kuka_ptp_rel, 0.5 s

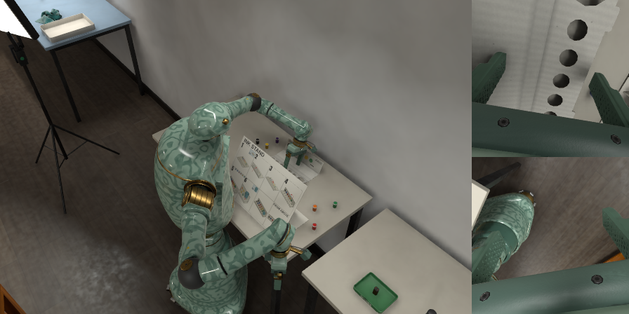R joints 162 83 -136 112 155 -136 79, 353 -448 322, 0 0 -100, 0 -100 0, 110. L joints 60 61 -73 89 124 -97 9, 417 338 32, -22 -28 -93, -66 -67 36, 94. Torso joints 368. Base. Camera 323 -1167 1541, -9 71 -70, 99 10 -3

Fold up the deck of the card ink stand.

R: PTP_REL {A1 -0.24, A2 -0.20, A3 0.01, A4 -0.17, A5 -0.22, A6 0.36, A7 -0.32}
L: PTP_REL {A1 -1.94, A2 2.01, A3 -1.82, A4 12.61, A5 -20.18, A6 6.81, A7 10.60}
L: GRIP(103.2)
